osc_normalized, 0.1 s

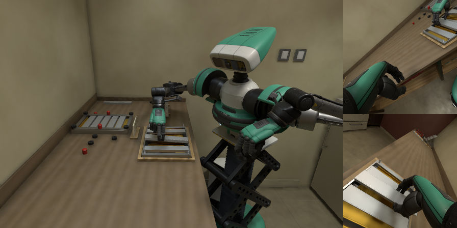R 389 -153 62, 1 0 -100, 49 87 1, 32, tips 15 24 124, 23 70 125, 6 70 125, -10 42 56, -22 42 51. L 327 310 194, -1 0 -100, -88 48 1, 16, tips 15 -31 125, 23 -61 126, 7 -62 126, -10 -40 66, -21 -39 59. Base. Camera 847 685 573, -48 -79 -38, -86 51 3

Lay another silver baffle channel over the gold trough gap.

[0.000, 0.001, -0.013, 0.009, 0.012, 0.001, 0.65, 0.000, 0.000, 0.000, 0.000, 0.000, 0.000, 0.000, 0.000, 0.000, 0.000, 0.000, 0.000, 0.000, 0.000, 0.000, 0.000, 0.000, 0.000, 0.000, 0.000, 0.000, 0.67, 0.000, 0.000, 0.000, 0.000, 0.000, 0.000, 0.000, 0.000, 0.000, 0.000, 0.000, 0.000, 0.000, 0.000, 0.000, 0.000, 0.000, 0.000]
